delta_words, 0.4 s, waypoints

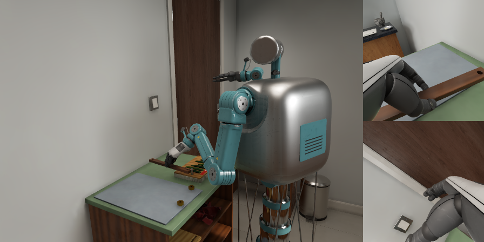R 208 108 1525, -98 3 -17, -16 23 96, 96, tips 15 -12 123, 21 106 124, 4 106 125. L -83 516 1229, -39 87 31, 63 1 78, 11, tips 15 -28 124, 16 -63 125, 6 -44 63. Base. Camera 615, -1 23 97, 100 4 0

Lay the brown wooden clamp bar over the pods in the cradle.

R right 0 L right 50 up 5 away 47 cw 27 close 11t501487496i502513496m500500500 B500500500
